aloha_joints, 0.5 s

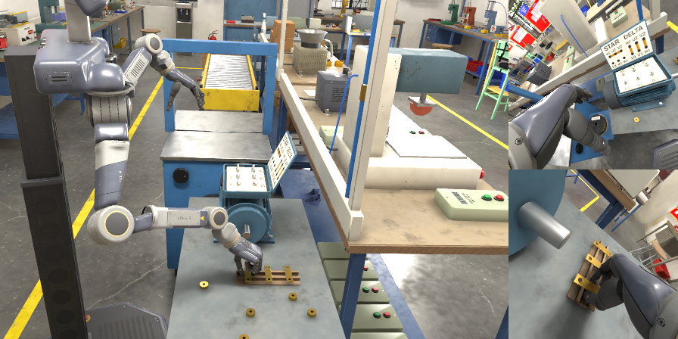R joints 95 36 -113 86 9 -44 44, 442 -343 765, -1 1 -100, 95 -32 -1, 8, tips 15 30 124, 15 63 126, 6 43 74, -10 40 66, -21 39 59. L joints -88 81 51 130 -85 -96 -36, 351 88 1182, 0 0 -100, -100 0 0, 96, tips 15 12 123, 21 -106 124, 4 -106 125, -13 -107 122, -28 -104 102. Torso joints 661. Base. Camera 10 -1350 1631, 36 83 -42, 93 -37 5
[-1.544, 1.420, 0.892, 2.268, -1.484, -1.679, -0.621, 1.00, 0.015, 0.012, 0.123, 0.021, -0.106, 0.124, 0.004, -0.106, 0.125, -0.013, -0.107, 0.122, -0.028, -0.104, 0.102, 1.663, 0.628, -1.973, 1.504, 0.152, -0.760, 0.770, 0.09, 0.015, 0.030, 0.124, 0.015, 0.063, 0.126, 0.006, 0.043, 0.074, -0.010, 0.040, 0.066, -0.021, 0.039, 0.059, 0.661, 0.000, 0.000, 0.000]

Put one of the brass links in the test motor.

[-1.545, 1.420, 0.892, 2.269, -1.484, -1.679, -0.621, 1.00, 0.015, 0.012, 0.123, 0.021, -0.106, 0.124, 0.004, -0.106, 0.125, -0.013, -0.107, 0.122, -0.028, -0.104, 0.102, 1.668, 0.638, -1.972, 1.529, 0.162, -0.779, 0.767, 0.00, 0.015, 0.037, 0.123, 0.016, 0.056, 0.124, 0.006, 0.043, 0.069, -0.010, 0.040, 0.061, -0.020, 0.039, 0.055, 0.661, 0.000, 0.000, 0.000]
